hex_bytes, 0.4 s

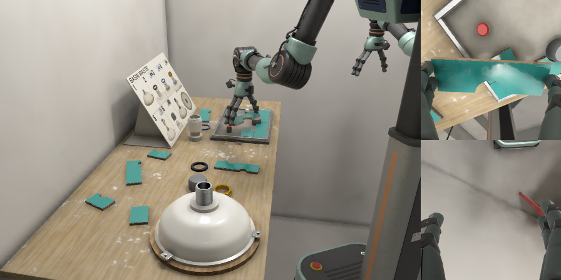R 678 439 1590, 0 100 0, -95 0 -31, 126, tips 0 -75 146, 12 74 147, -12 74 147. L 120 555 1361, -1 100 -3, 71 3 70, 126, tips 0 81 142, 12 -80 143, -12 -80 143. Base. Camera 643, 0 43 90, 100 1 0

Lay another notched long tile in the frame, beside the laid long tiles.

8017FC8018008008000008008008008008008008008008009BBC368568397E726C000800800800800800800800800800800800800
